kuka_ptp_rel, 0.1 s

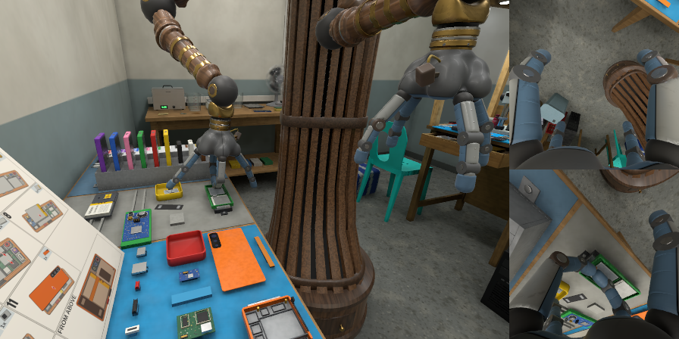R joints 94 62 -145 111 29 -63 31, 338 -418 21, 4 -11 -99, 94 34 0, 0, tips 0 -9 162, 126 0 172, 0 9 162, -132 0 169. L joints -80 46 89 99 -46 -97 74, 587 16 214, 0 0 -100, 0 -100 0, 195, tips 0 110 179, 110 0 179, 0 -110 179, -110 0 179. Torso joints 610. Base. Camera 1037 -287 362, -93 -1 -37, -2 100 2

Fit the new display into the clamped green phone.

R: SET_thumb({thumb_x 0.0, thumb_y -2.0, thumb_z 0.0})
R: SET_middle({middle_x 0.0, middle_y 2.0, middle_z 0.0})
R: SET_ring({ring_x -0.1, ring_y 0.0, ring_z 0.9})
